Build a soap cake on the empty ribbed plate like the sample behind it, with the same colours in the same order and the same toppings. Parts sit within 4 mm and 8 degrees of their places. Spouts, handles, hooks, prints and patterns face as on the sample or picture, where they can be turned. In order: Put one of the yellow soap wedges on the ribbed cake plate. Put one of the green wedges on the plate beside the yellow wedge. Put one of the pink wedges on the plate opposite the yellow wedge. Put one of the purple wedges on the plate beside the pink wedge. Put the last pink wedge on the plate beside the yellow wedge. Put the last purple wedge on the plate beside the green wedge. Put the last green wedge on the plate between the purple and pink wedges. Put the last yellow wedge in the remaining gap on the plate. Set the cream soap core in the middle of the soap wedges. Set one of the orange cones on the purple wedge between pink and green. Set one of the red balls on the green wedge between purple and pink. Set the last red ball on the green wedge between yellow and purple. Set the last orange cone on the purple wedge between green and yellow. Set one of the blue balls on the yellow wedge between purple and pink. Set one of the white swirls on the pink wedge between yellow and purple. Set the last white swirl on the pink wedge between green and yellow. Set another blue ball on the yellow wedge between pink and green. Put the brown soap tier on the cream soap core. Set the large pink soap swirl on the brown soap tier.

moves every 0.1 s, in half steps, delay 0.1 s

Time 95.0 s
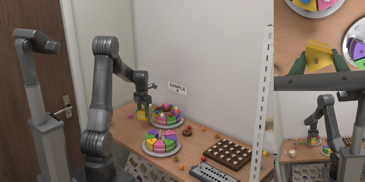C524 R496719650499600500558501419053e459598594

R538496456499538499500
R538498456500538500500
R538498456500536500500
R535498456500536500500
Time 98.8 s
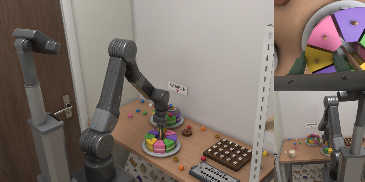C524 R520737624499600500482500402059e477602593

hold
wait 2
R499474499
R496450498500498500500
R480442508500492500500
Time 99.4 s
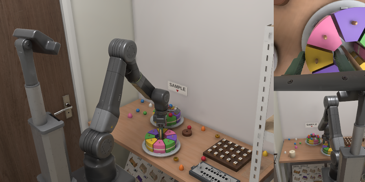C524 R520736624499600500482500402063e476602592

R460448522500484500509
R435462539500478500500
R414476552500472500500
R404486558500470500500
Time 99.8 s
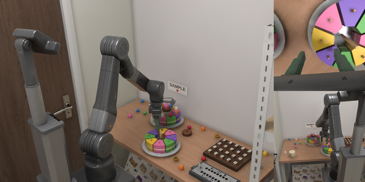C524 R512725629499600500493500400063e468597587

R402492560500470500500
R402498557500470500500
R401502558500470500500
R401504558501470501500
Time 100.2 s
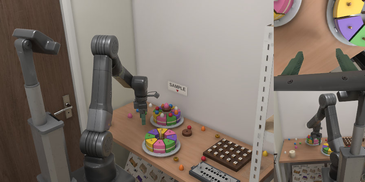C524 R491723642500600499515499401072e457596590

R402504560501470501500
R404506558501470501500
R404508558501470501500
R404508558501470501500
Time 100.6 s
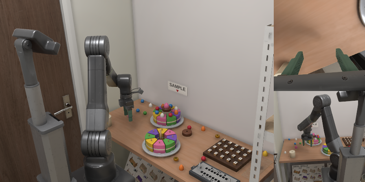C524 R470724655500600499537499407072e448598596

R404508558501470501500
R407510556501470501500
R411510552500472500500
R428506541500478500500
